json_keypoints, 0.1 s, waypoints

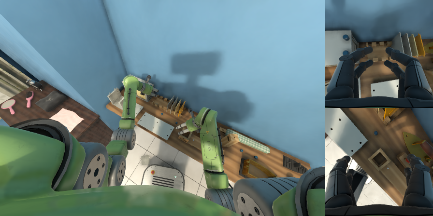R 411 -110 990, 22 13 -97, 50 -87 0, 126, tips 18 -74 147, 18 74 147, -18 74 147, -18 -74 147. L 647 168 1022, 50 -38 -78, -47 -87 12, 28, tips 18 22 146, 18 -22 147, -18 -22 147, -18 22 146. Base. Camera 102 12 1652, 54 9 -84, 17 -99 0
{"right": {"points": [384.9, -125.6, 1106.0, 375.0, -46.4, 990.4, 447.9, -173.0, 989.8], "thumb": [18.4, -73.8, 146.7], "index": [18.4, 73.7, 146.7], "middle": [-18.4, 73.7, 146.7], "ring": [-18.4, -73.7, 146.7]}, "left": {"points": [586.6, 213.2, 1115.4, 635.5, 146.7, 1025.0, 658.2, 189.1, 1019.0], "thumb": [18.3, 22.4, 146.2], "index": [18.4, -22.0, 146.8], "middle": [-18.4, -22.0, 146.7], "ring": [-18.4, 21.9, 146.4]}, "base": [0.0, 0.0, 0.000]}

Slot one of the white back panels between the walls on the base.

{"right": {"points": [384.7, -125.3, 1106.1, 374.9, -46.2, 990.4, 447.8, -172.8, 989.9], "index": [18.4, 73.6, 146.7]}, "left": {"points": [585.7, 213.1, 1115.4, 634.7, 146.7, 1025.0, 657.5, 189.1, 1019.2], "thumb": [18.2, 22.7, 146.3], "index": [18.4, -22.7, 146.4], "middle": [-18.4, -22.2, 146.6], "ring": [-18.4, 22.6, 146.2]}, "base": [2.5, 3.4, -0.009]}
